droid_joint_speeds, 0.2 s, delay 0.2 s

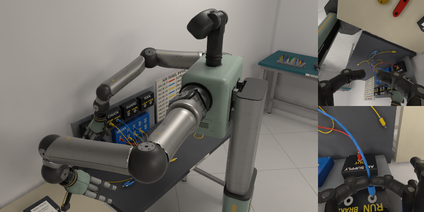R joints 99 -15 -121 62 -63 6 98, 612 105 218, 28 -5 -96, 29 96 4, 0, tips 0 -10 129, 23 77 145, 0 6 131, -23 77 145. L joints 61 100 -64 99 -83 38 -83, 347 497 329, 5 -56 -83, 99 10 -1, 17, tips 0 18 129, 23 -103 129, 0 -16 131, -23 -103 129. Torso joints 872. Base. Camera -224 1082 1077, 38 -79 -47, -90 -43 -2

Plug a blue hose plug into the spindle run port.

[-0.04, -0.03, -0.02, -0.20, -0.03, 0.12, -0.06, 1.00, 0.000, 0.000, 0.000, 0.000, 0.000, 0.000, 0.000, 0.000, 0.000, 0.000, 0.000, 0.000, 0.00, 0.00, 0.00, 0.00, 0.00, 0.00, 0.00, 0.87, 0.000, 0.000, 0.000, 0.000, 0.000, 0.000, 0.000, 0.000, 0.000, 0.000, 0.000, 0.000, 0.000, 0.000, 0.000, 0.00]
